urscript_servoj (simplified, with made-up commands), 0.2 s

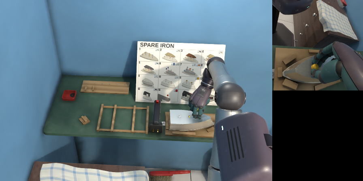R joints 46 35 0 75 20 102 -149, 392 -275 920, 1 0 -100, -20 98 0, 10, tips 15 34 124, 24 58 125, 6 59 125, -10 40 64, -21 39 58. Torso joints 545. Base. Camera -202 623 2014, 56 -48 -67, -66 -75 0
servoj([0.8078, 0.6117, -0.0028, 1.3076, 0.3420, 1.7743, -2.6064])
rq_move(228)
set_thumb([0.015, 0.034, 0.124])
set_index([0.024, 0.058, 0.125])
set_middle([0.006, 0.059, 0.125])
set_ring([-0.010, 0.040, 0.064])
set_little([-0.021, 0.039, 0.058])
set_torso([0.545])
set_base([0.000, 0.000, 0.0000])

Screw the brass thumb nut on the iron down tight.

servoj([0.8502, 0.5194, -0.0693, 1.4537, 0.5554, 1.5752, -2.2950])
rq_move(255)
set_thumb([0.016, 0.048, 0.120])
set_index([0.022, 0.052, 0.123])
set_middle([0.006, 0.052, 0.122])
set_ring([-0.010, 0.040, 0.061])
set_little([-0.020, 0.039, 0.056])
